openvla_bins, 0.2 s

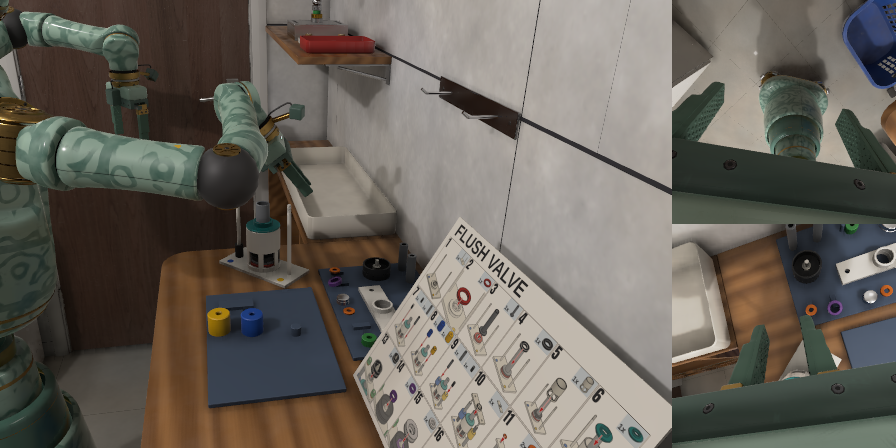R -63 -76 1169, 58 71 40, 13 40 -91, 32. L -501 -220 1431, -3 91 40, 73 30 -61, 110. Base. Camera 594, 3 -91 -40

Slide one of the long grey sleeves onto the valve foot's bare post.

157 142 126 129 117 123 74 128 128 128 128 128 128 255 128 128 128
